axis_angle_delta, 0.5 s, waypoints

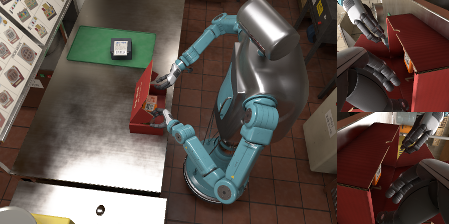R 446 -123 960, 80 4 -59, 5 99 13, 27, tips 15 26 125, 21 67 126, 4 67 125. L 447 101 960, 80 -7 -59, -2 99 -13, 26, tips 15 -26 125, 21 -67 125, 5 -67 125. Base. Camera 363 790 2115, 1 -54 -84, -100 -9 4

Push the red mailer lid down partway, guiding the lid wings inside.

right position: -7.1 -2.0 2.7; rotation: 0.05 1.00 0.02 17.2; gripper: 2.7; thumb: 0.0 -0.1 0.0; index: 0.0 0.0 0.0; middle: 0.0 0.0 0.0
left position: -7.9 2.0 2.7; rotation: -0.07 0.98 0.16 17.4; gripper: 2.5; thumb: 0.0 0.0 0.0; index: 0.0 0.0 0.0; middle: 0.0 0.0 -0.1
base: 0.0 0.0 0.0
